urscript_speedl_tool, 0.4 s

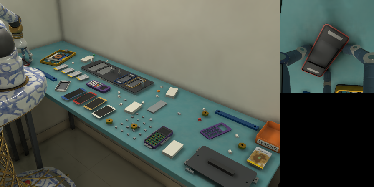R -715 701 1552, 0 100 0, 72 0 70, 76, tips 0 -47 147, 39 23 146, -40 23 147. Base. Camera 1516, 1 51 86, 100 -2 0

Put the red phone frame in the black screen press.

speedl(in_tool([0.001, 0.001, -0.001, 0.00, 0.00, 0.00]), a=5)
rq_move(160)
set_thumb([0.000, 0.025, -0.004])
set_index([-0.022, -0.012, -0.005])
set_middle([0.028, -0.016, -0.007])
set_base([0.000, 0.000, 0.000])
